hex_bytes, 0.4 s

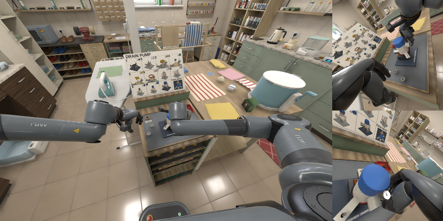R 90 518 411, 0 100 1, 55 0 84, 22, tips 13 27 123, 25 66 124, 6 66 125, -14 43 56. L -158 458 338, 0 100 0, -45 0 -89, 42, tips 17 -17 123, 26 -76 124, 6 -76 124, -13 -40 67. Base. Head -6 46. Camera 620, 0 71 70, 100 0 0

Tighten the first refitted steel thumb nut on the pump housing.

80080F8068037FE6B9B888208078068008008008008008007FD801841800800800800800800903800800800800800800800800800800800800800800800800800
